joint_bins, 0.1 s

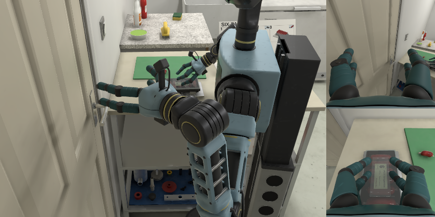R joints -48 1 57 135 80 -65 38, 283 -428 76, 78 14 -60, 18 -98 0, 38, tips 19 -27 131, 19 27 131, -19 28 131, -19 -30 132. L joints 6 45 69 133 -66 87 -99, 327 338 473, 78 -62 -7, -63 -78 -5, 112, tips 19 66 131, 19 -66 131, -19 -66 131, -19 66 131. Torso joints 736. Base. Camera 155 909 817, 13 -81 -57, -99 -16 -1

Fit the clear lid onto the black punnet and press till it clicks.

128 128 127 127 128 128 127 87 128 128 128 128 128 128 128 128 128 128 128 128 128 128 128 128 128 128 128 255 128 128 128 128 128 128 128 128 128 128 128 128 128 128 128 128
